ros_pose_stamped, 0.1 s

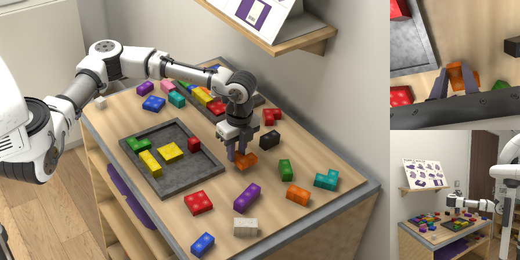R 747 -68 60, 0 0 -100, 100 2 0, 26. Base. Camera 148 -792 953, 41 64 -65, 84 -54 0
pose: {position: {x: 0.7471, y: -0.0676, z: 0.0597}, orientation: {x: 0.699, y: 0.716, z: 0.000, w: 0.003}}
gripper: {position: 0.0259}
base: {forward: 0.0000, left: 0.0000, turn_left: 0.000}

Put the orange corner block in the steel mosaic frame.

pose: {position: {x: 0.7406, y: -0.0611, z: 0.0727}, orientation: {x: 0.755, y: 0.655, z: 0.000, w: 0.003}}
gripper: {position: 0.0149}
base: {forward: -0.0001, left: 0.0002, turn_left: 0.000}
